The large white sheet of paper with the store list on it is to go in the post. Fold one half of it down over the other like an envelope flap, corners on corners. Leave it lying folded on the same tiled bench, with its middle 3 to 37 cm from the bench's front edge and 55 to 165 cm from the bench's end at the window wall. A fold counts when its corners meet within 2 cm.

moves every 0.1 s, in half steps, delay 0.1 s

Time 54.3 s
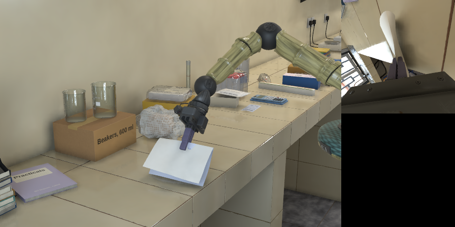C516 R510635613466576444540565564002e588550679

R499538526487504507500
R503534524492502505500
R504530520494500505500
R506528515496500502500
R503516512
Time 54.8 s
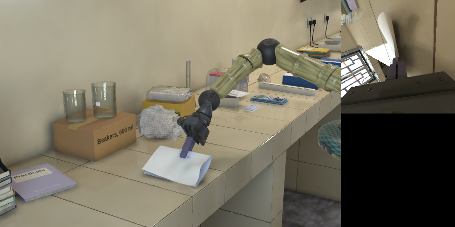C516 R510644619460567438537574556002e591566692

R502504504
hold
hold
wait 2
R500500498
R498500498
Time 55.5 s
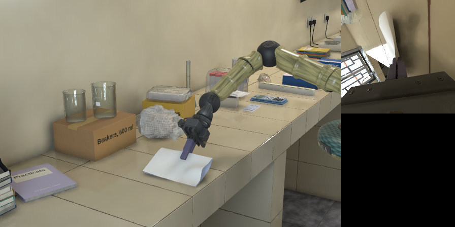C516 R510646619460567438537574556002e592569693

R498500498
hold
hold
hold
R500500500500500500522
hold
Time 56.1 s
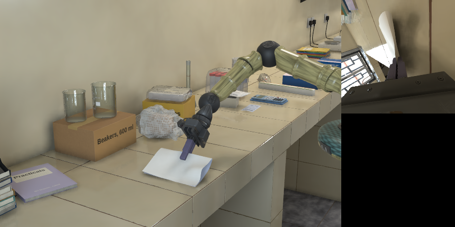C516 R510646619460567438537574556002e592569693

hold
hold
hold
hold
hold
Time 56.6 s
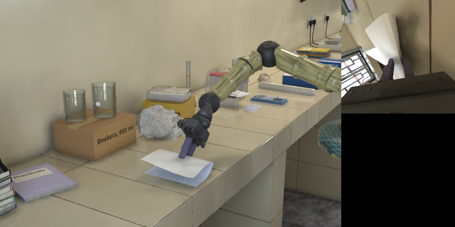C516 R510646619460567438537574556024e592569693

hold
hold
hold
hold
hold
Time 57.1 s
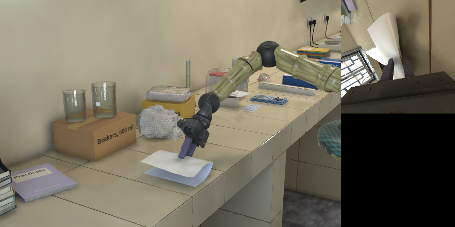C516 R510646619460567438537574556024e592569693

R500500498
R500498498
R500498498
hold
hold
